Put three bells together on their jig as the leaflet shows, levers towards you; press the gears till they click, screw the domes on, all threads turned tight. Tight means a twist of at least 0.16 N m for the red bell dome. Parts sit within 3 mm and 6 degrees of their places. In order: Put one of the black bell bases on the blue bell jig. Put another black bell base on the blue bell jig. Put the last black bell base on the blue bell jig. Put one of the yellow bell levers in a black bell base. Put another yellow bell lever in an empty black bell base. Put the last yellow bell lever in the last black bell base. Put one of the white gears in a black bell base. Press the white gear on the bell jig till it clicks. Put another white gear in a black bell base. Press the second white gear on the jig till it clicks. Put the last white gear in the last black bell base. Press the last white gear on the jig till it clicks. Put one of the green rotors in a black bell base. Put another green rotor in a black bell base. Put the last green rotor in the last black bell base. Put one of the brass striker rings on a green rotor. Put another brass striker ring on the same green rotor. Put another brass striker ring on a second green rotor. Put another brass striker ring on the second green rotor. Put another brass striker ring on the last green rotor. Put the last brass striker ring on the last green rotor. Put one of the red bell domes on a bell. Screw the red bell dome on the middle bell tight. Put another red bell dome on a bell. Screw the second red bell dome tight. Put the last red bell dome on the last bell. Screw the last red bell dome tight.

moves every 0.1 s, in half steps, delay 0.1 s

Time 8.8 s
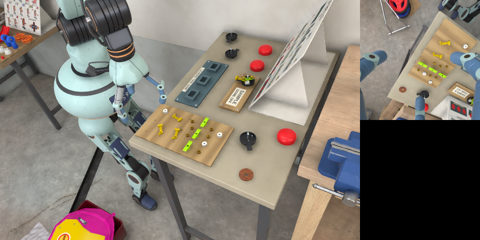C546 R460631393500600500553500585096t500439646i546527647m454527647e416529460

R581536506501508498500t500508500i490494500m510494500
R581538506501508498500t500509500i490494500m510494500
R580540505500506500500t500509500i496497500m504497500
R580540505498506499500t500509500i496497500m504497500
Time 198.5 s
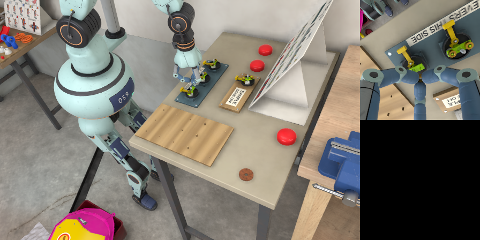C546 R485672462501600500600499498007t500489632i510506632m490506632e439536472

R500512500
R500510500
R500510500
R501512498
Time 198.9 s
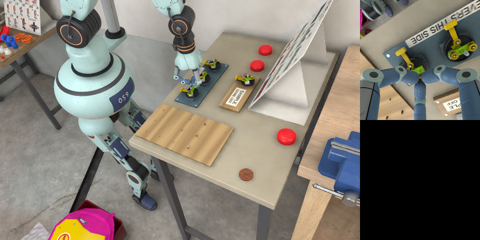C546 R485675462501600500600499498007t500489632i510506632m490506632e441537471

R501512498
R500510500
R500510500
R500512500
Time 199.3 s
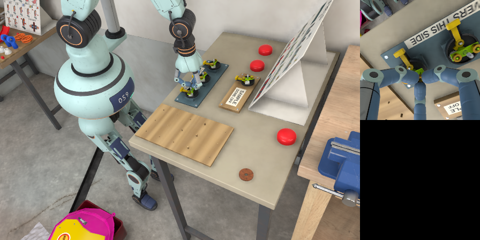C546 R485678462501600500600499498007t500489632i510506632m490506632e443539471

R500512500
R500510500
hold
hold
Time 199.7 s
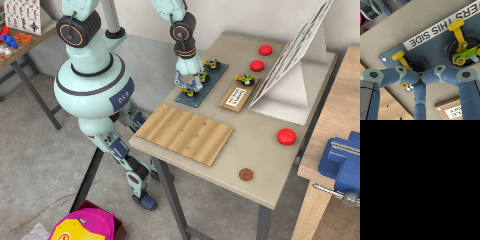C546 R485680461500600500600500498007t500489632i510506632m490506632e444540470

hold
hold
Rt500508494i487493490m511493491
Rt500504497i494497496m505497496
Rt500499500i501500500m499500500
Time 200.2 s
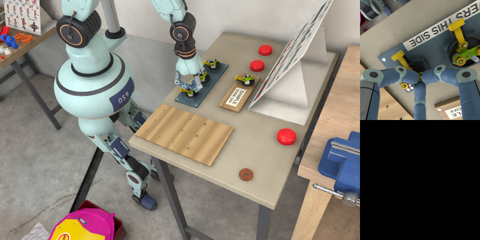C546 R485680461501600500600499498007t500489632i510506632m490506632e444540470

Rt500497500i502501500m498502500
Rt500495500i505503500m496503500
Rt500495500
Rm497501501
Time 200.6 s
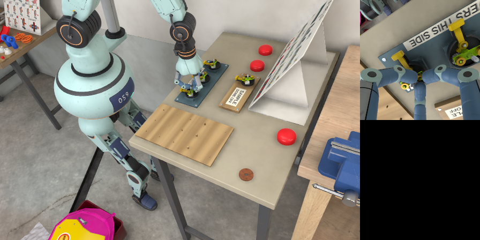C546 R485680461501600500600499498013t500485632i513507632m488508632e444540470

Rt500498501m498501501
hold
hold
R500494500500502500500
R500486500
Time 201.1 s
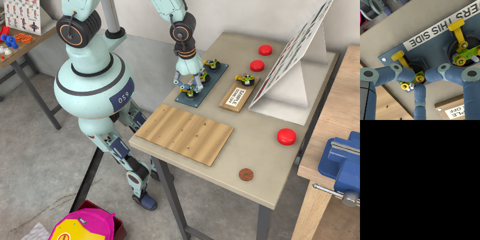C546 R485679461501600500600499498019t500483633i515509632m485509632e444539470

R500480500
R499476502
R500468500
R500462500
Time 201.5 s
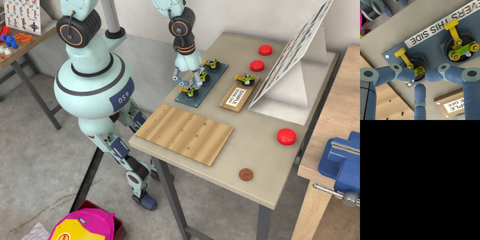C546 R485674462501600500600499497019t500483633i515509632m485509632e439536471

R500468500
R500480500
hold
hold
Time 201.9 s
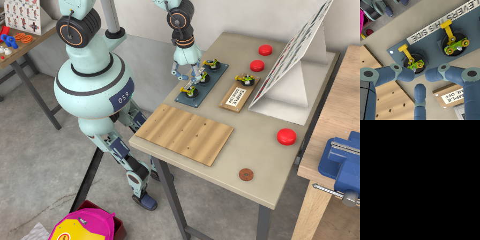C546 R485669462501600500600499497019t500483633i515509632m485509632e436534473

R500500500
hold
Ri500500501
Rt500492506i507504506m493504506
Rt500474514i524514515m476514515
Rt500456515i540523515m460523515
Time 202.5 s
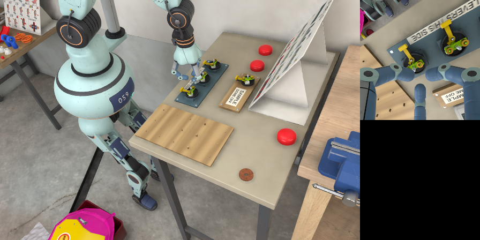C546 R485669462501600500600499497028t500478637i519511636m482511636e436534473

Rt500451507i546527507m454527507
Rt500466500i531518500m468518500
Rt500478497i518511497m481511497
hold
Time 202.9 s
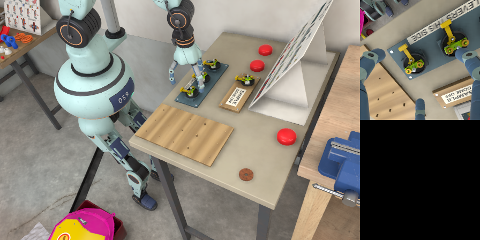C546 R485669462501600500600499497135t500425648i566538648m434538648e436534473

Rt500495499
Rt500498500
Rt500500501
Rt500506500i495497500m505497500
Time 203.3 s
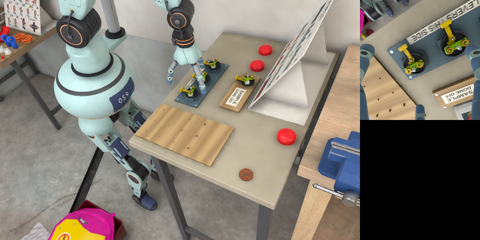C546 R485669462501600500600499497142t500417646i571541647m429541647e436534473

R502492501t500513500i490494500m511494500
R507484503500498500500i490494500m510494500
R522480510500490500500t500509499i491495499m509495499
R540478519500480500500t500506500i491495500m509494500
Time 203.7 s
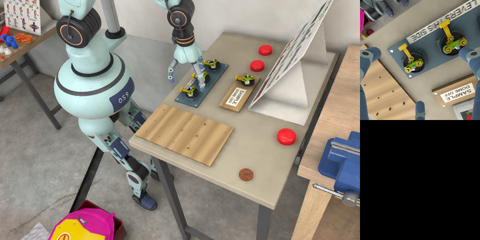C546 R486666462501600500600499499124t500429647i561535647m439535647e435533473

R559480529500462500500t500505500i490494500m510494500
R576486536500446500500t500506500i490494500m510494500
R587494542500434500500t500507500i490494500m510494500
R593496542500428500500t500508500i490494500m510494500
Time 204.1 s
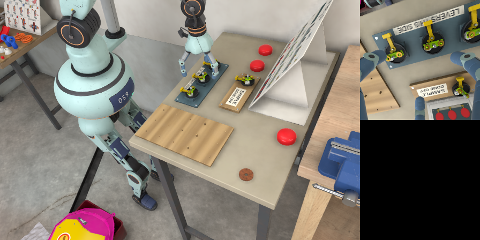C546 R502663470500600500592500538098t500439647i547527647m453527647e442537476

R595498543502426501500t500508500i491495500m509495500
R596502546503426499500t500508500i496498500m504498500
R594504545501426498500t500509500i496498500m504498500
R594506545501426498500t500509500i498499500m502499500
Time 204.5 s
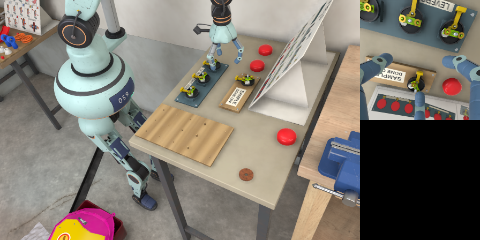C546 R523663480499600500557500582079t500449647i540523647m460523647e455546480

R596510546501426498500t500501500i496497500m504497500
R592516544501428498500t500507499i487492497m513493497
R583528540501432498500t500504499i496497499m504498499
R569542533501438498500t500503500i503502500m497502500
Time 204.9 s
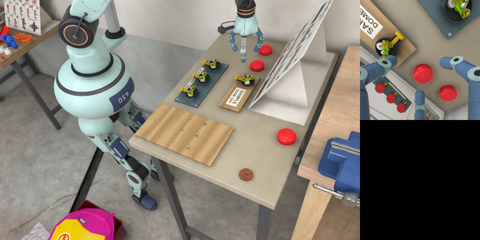C546 R543666490499600500506500600061t500457646i531518645m469518645e468561485

R547548523501456498500
R530548512502474496500i505503501
R515536505502488496500
R504522502
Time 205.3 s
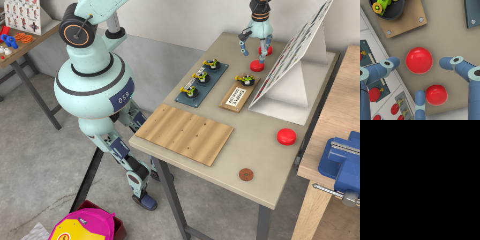C546 R550676494499600501482499598071t500456646i538522647m463522646e474571487

R500512500
R500504500500500500500
hold
hold
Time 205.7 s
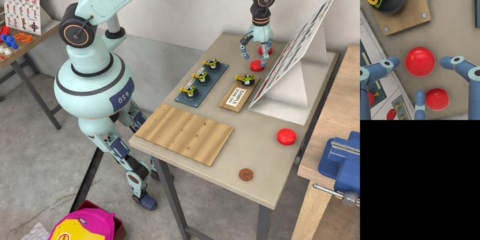C546 R550677494500600501482499598071t500456646i538522647m463522646e475572487

R495516497498500499500
R492532494
R494534495
R497526496
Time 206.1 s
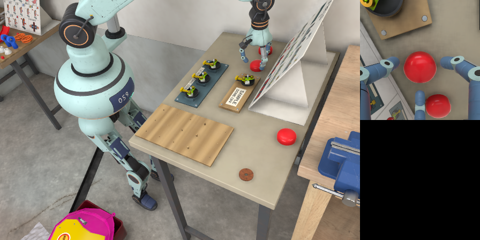C546 R549683493500600500482500598071t500456646i538522647m462522646e476573487

R500516500
hold
R500500500501500498500
hold
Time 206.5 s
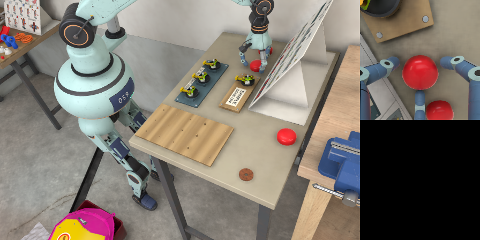C546 R549685493500600500482500598071t500456646i538522647m462522646e476574487

hold
Rt500505500i496498500m504498500
hold
Rt500505500i496498500m504498500
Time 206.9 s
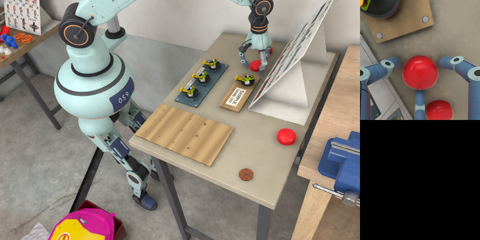C546 R549685493501600501482500598064t500460647i535520647m465520646e476574487

Rt500505500i496497500m504498500
Rt500505500i495497500m504498500
Rt500505500m504498500
Rt500505500i495498500m504498500
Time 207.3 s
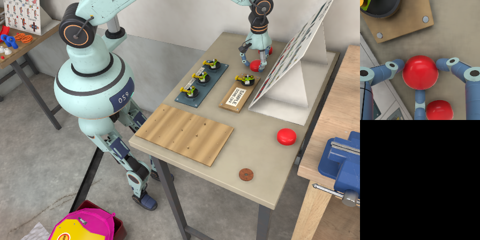C546 R549685493501600501482500598055t500466647i531518647m469518646e476574487

Rt500501500i499499500m500499500
Rt500504499i493496498m505496499
Rt500509497i488493496m511493497
Rt500512496i485491494m515492495
Ri486491495
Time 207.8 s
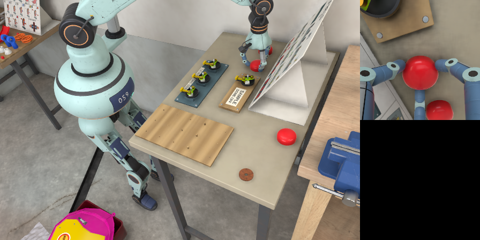C546 R549685493501600501482500598052t500467646i530517646m470517646e476574487

hold
hold
R498490499
R496478500500498500500
R484464497500490500500
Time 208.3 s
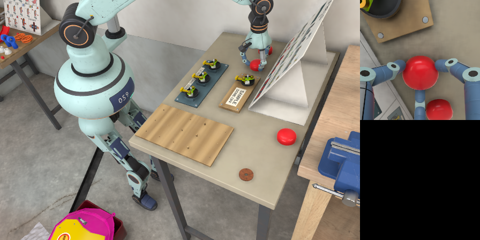C546 R548681493501600501480500598052t500467646i530517646m470517646e475572487

R467452491500478500500
R442450483500462500500
R417456478499446502500
R406460475499438502500
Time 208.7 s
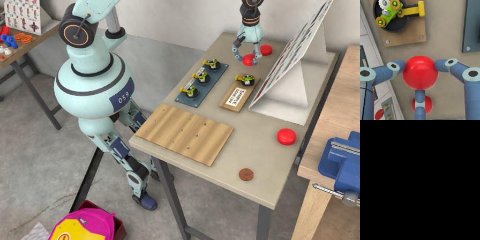C546 R534671489501600500450500587052t500467646i530517646m470517646e466558485

R401464475499434502500
R399470474499432502500
R400476472499434502500
R400486472499436502500
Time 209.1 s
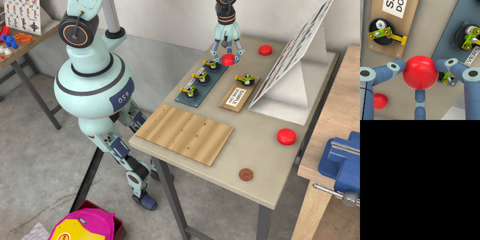C546 R515666483501600500417501556052t500467646i530517646m470517646e451543482

R404498474501440503500
R417510478501452503500
R439520484499470502500
R462524491499484502500
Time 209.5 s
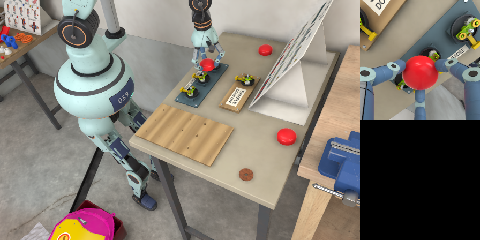C546 R496668478501600500403501523052t500467646i530517646m470517646e442537479

R484520497
R496512498
hold
hold
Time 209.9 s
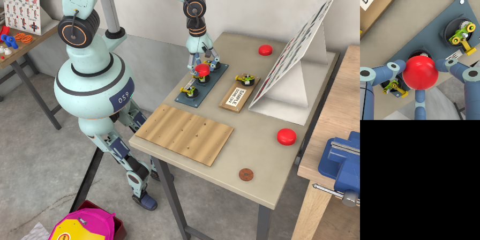C546 R495670478500600500402500522052t500467646i530517646m470517646e443537479

hold
R500502500
R500506500
R500508500
R500510500i487490496
R500510500
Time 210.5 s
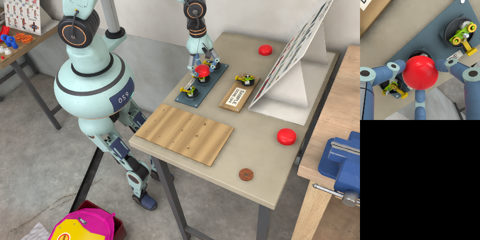C546 R495672478500600500402500522052t500467646i530517646m470517646e444538479

R501510498
R501510498
R500510500
R500510500
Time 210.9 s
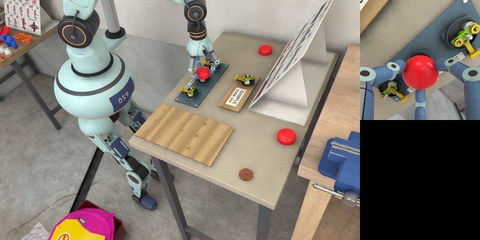C546 R495674478500600500402500522052t500467646i530517647m471518646e446539478

R500508500
R500508500
R500510500
R500508500
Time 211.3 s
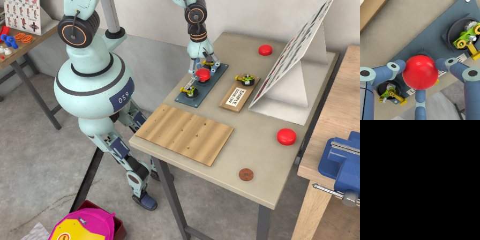C546 R495676478500600500402500522052t500467646i530517647m471518646e447540478

R500500500i486492495
hold
hold
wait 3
R500500500500508500500
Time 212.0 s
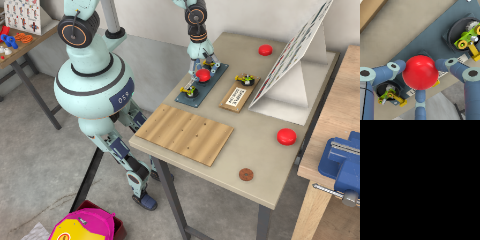C546 R495676478500600500402500522052t500467646i530517647m471518646e447540478

R500502500500548500500
R500502500500590500500
R500502500500610500500
R500502500500614500500
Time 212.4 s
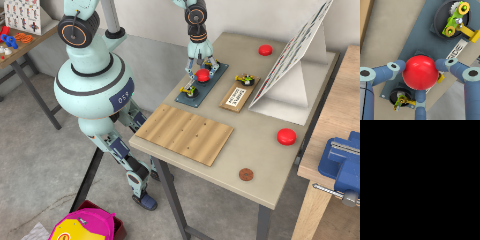C546 R495676478500600500429500571052t500467646i531517646m471518646e447540478

R500502500500614500500
R500502500500614500500i485492495m512491496
R500502500500614500500
R502502501500614500500
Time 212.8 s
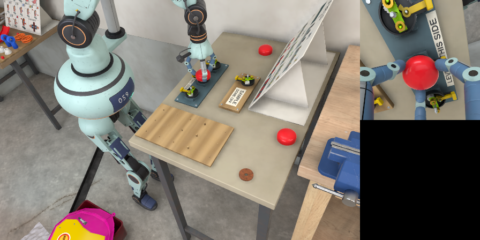C546 R495676478500600500509500600052t500467646i530517646m471517646e447540478

R502502501500614500500
R502502501500614500500
R502502501500614500500
R502502501500614500500
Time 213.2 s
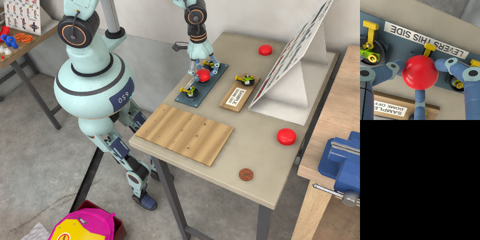C546 R495676478500600500581500558052t500466646i530516646m471517646e447540478

R503502499500614500500
R503502499500614500500
R502502501500616500500
R503502499500614500500
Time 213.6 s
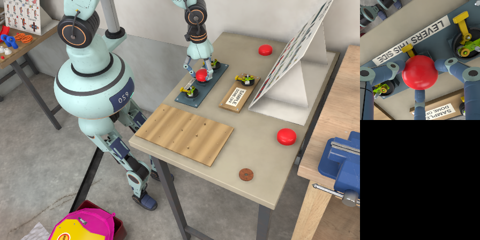C546 R495676478500600500597500475052t500466646i530516646m471517646e447540478

R503502499500612500500
R503502499500614500500
R501502498498614499500
R500502500498614499500
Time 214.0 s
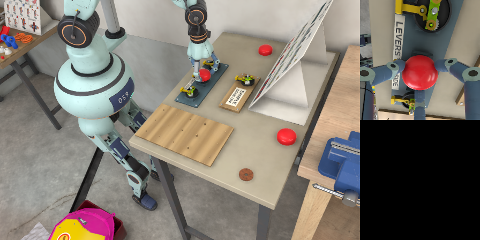C546 R495676478500600500544500410052t500466646i530516646m471516646e447540478

R502502501500614500500
R503502499500614500500
R501502498500614500500
R501502498500614500500i487492496m513494496
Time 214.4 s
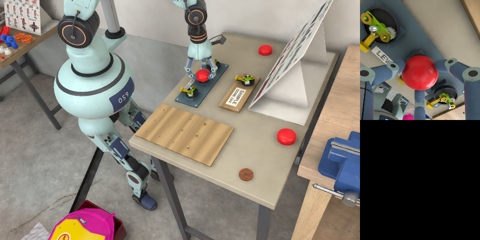C546 R495676478500600501461501408052t500466646i529517646m470516646e447540478

R501502498500616500500
R502502501498612499500
R502502501497590501500
R501502498499562502500
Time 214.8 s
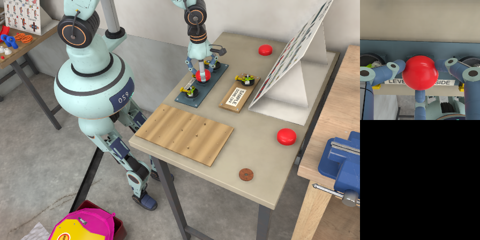C546 R495676478500600500405500469052t500466646i530517646m471517646e447540478

R501502498500534500500
hold
hold
Rt500508498i490494497m510494497
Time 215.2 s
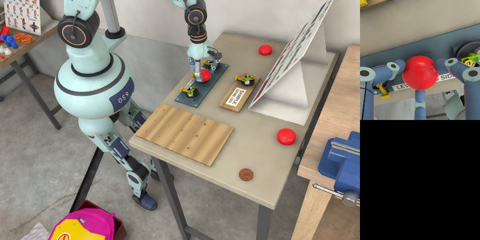C546 R495676478500600500402500479052t500466646i530517646m471517646e447540478

R501502498500496500500t500503499i496498499m503498499
R501502498500492500500t500499500i501500500m499501500
R501502498500484500500t500497500i503501500m498502500
R500502500500446500500t500496500i504501500m497502500
R500502500500406500500i503501500
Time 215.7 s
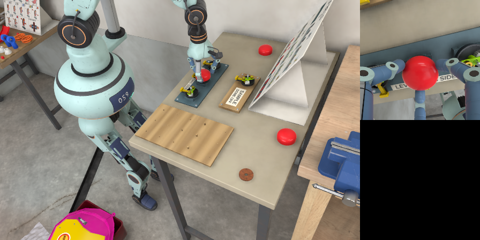C546 R495677478500600500408500460058t500463646i532518646m468519646e447541478

R500500500500390500500t500498500i502501500
R500500500500386500500t500499500i501501500
R500500500500386500500t500499500
R500500500502388501500
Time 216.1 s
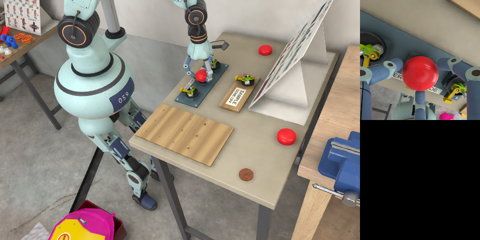C546 R495677478500600500460500408062t500461646i534519646m466520646e447541478

R500500500502386501500
R500500500501388498500
R500500500501386498500
R500500500500386500500
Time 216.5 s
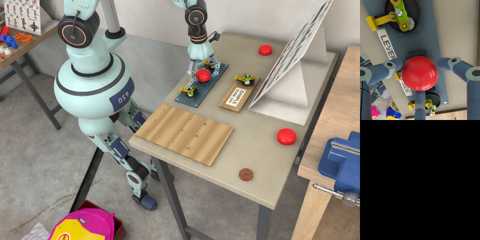C546 R495677478501600500543500410063t500461646i534519646m466520646e447540478

R500500500500386500500
R500500500500388500500
R500500500500386500500
R500500500500388500500
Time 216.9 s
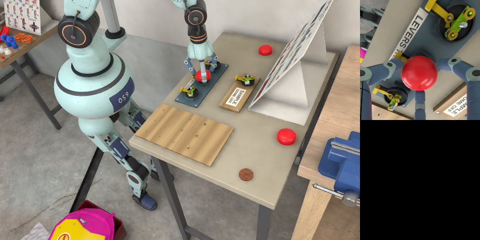C546 R495677478501600500599499485063t500461646i534519646m466520646e447540478

R500500500500388500500
R500500500500386500500
R500502500500386500500
R500502500500388500500
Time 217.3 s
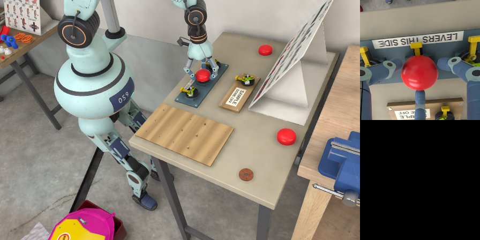C546 R495677478501600501575499566063t500461646i534519646m466520646e447541478

R500500500500388500500
R500500500500388500500
R500500500500388500500
R500500500500386500500
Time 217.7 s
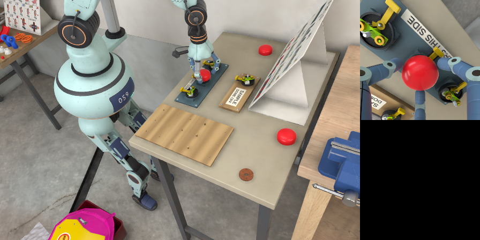C546 R495677478500600501511499599063t500461646i534519646m466520646e448541478

R500500500500386500500
R500500500500386500500
R500500500500386500500
R500500500500392500500
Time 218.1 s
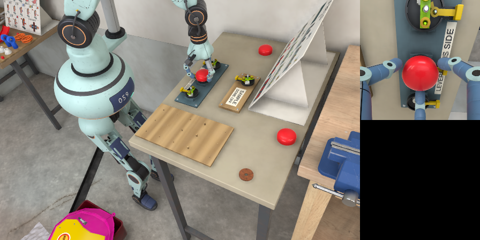C546 R495677478500600500424500565063t500461646i534519646m466520646e448541478

R500500500501412498500
R500500500501436498500
R500500500500466500500
hold
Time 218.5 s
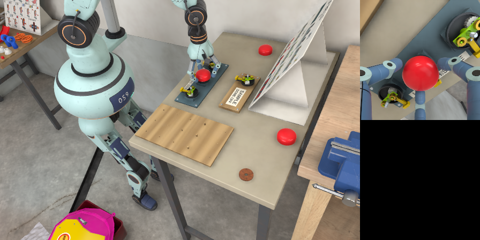C546 R495677478501600500402500522063t500461646i534519646m466520646e448541478

hold
R501500498500502500500t500504500i496498500m504498500
R501500498500504500500
R500500500500506500500t500504500i496498500m503498500
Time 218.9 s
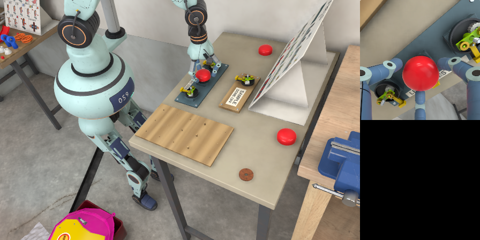C546 R495677478500600500402500521059t500463646i533518646m468519646e448541478

R500500500500514500500t500504500i496498500m499500500
R500500500500552500500t500504500i500501500
R500500500500594500500t500501500
R500500500500610500500t500502500i494497499m506496499
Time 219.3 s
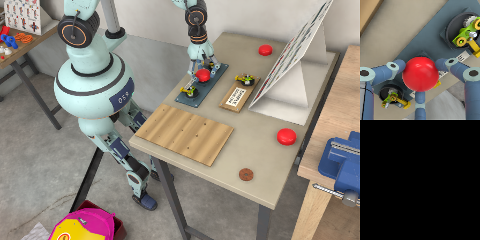C546 R495677478500600501412500548056t500467646i532518647m467519646e448541478

R500500500500612500500t500506498i487493496m511493497
R500500500499614502500t500510497i483491495m515491496
R500500500499616502500m513492496
R500500500500614500500i484493495m513493496
